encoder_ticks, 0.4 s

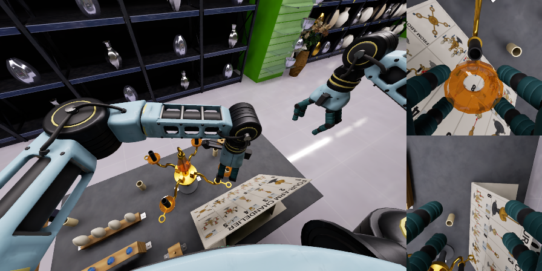R joints 70 86 -52 107 -86 107 1, 399 -433 400, 0 1 -100, -94 -34 -1, 58, tips 18 -37 131, 19 37 131, -19 37 131, -19 -37 131. L joints 94 -8 -94 90 -87 87 74, 328 -134 299, 1 2 -100, 91 -41 0, 43, tips 19 29 131, 19 -30 131, -19 -29 131, -19 28 131. Torso joints 818. Base. Head -10 50. Camera 129 -17 734, 63 -11 -77, -17 -98 0
2840,3026,1459,3263,1069,3268,2061,58,18,-37,131,19,37,131,-19,37,131,-19,-37,131,3112,1953,981,3070,1057,3037,2885,43,19,29,131,19,-30,131,-19,-29,131,-19,28,131,818,0,0,2048,1935,2618

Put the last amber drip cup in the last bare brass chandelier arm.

2840,3027,1459,3263,1069,3267,2060,58,18,-38,131,19,37,131,-19,38,131,-19,-38,131,3076,1986,936,3087,1025,2998,2871,28,19,21,129,19,-16,128,-19,-16,128,-19,17,129,818,0,0,2048,1935,2618
